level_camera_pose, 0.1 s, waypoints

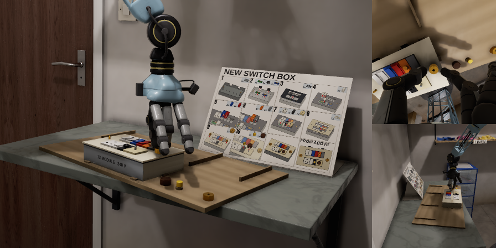R -55 278 1107, 0 100 -2, 38 -2 -93, 32, tips 0 -29 176, 30 124 158, 0 26 178, -30 123 158. Camera 374, 1 20 98, 100 -4 0
R486570527500600498538498407032t500500500i500500500m500500500r500500500

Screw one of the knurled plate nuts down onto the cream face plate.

R486569527501600499586498449031m500500499
